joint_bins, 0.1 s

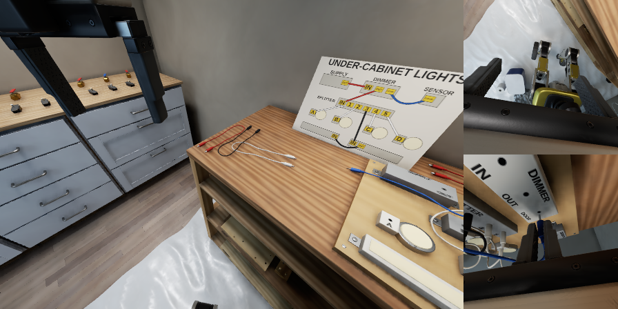R joints 100 69 -110 53 -112 100 -63, 358 -678 84, -41 -41 -82, 71 -71 0, 10. L joints -13 136 53 116 -36 94 -124, 285 188 314, 0 0 -100, 0 -100 0, 110. Torso joints 397. Base. Head 8 41. Camera 123 12 398, 75 11 -66, 15 -99 0

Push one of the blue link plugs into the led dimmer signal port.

128 128 128 128 128 128 128 0 128 128 128 128 128 128 128 255 128 128 128 128 128 128
